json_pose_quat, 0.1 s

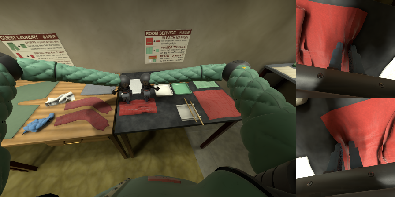R 714 -68 813, 1 0 -100, -100 1 -1, 15. L 710 88 813, 0 0 -100, 100 -1 0, 14. Base. Head -7 46. Camera 144 -10 1429, 68 -8 -72, -12 -99 0
{"right": {"position": [0.714, -0.068, 0.813], "rotation": [0.001, -0.702, 0.712, -0.002], "gripper": 0.015}, "left": {"position": [0.710, 0.088, 0.813], "rotation": [0.002, 0.712, 0.702, 0.001], "gripper": 0.014}, "base": [0.000, 0.000, 0.000], "head": [-0.122, 0.800]}

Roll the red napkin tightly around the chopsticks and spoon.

{"right": {"position": [0.711, -0.069, 0.811], "gripper": 0.011}, "left": {"position": [0.708, 0.088, 0.811], "rotation": [0.001, 0.712, 0.702, 0.001], "gripper": 0.011}, "head": [-0.123, 0.800]}
